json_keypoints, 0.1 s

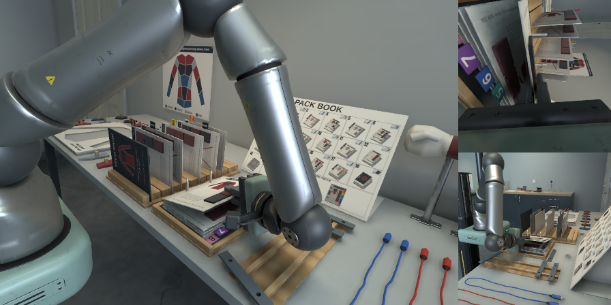R 412 -157 71, 26 94 -23, 0 24 97, 6. Camera 12 -493 349, 71 62 -33, 68 -73 8
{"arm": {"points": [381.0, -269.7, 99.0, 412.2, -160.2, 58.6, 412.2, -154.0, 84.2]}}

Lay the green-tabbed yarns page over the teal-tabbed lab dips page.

{"arm": {"points": [381.0, -269.7, 99.1, 412.1, -162.0, 51.5, 412.2, -152.2, 91.7]}}
